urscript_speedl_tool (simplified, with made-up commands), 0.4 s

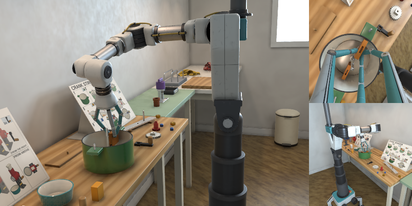R -184 433 1244, 6 94 34, 97 3 -25, 9, tips 0 -16 199, 5 7 197, -5 7 197. Base. Camera 542, -1 24 97, 100 4 0

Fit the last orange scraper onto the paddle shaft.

speedl(in_tool([-0.004, -0.005, 0.019, 0.06, 0.06, -0.06]), a=5)
rq_move(244)
set_thumb([0.000, 0.000, 0.000])
set_index([0.000, 0.000, 0.000])
set_middle([0.000, 0.000, 0.000])
set_base([0.000, 0.000, 0.000])
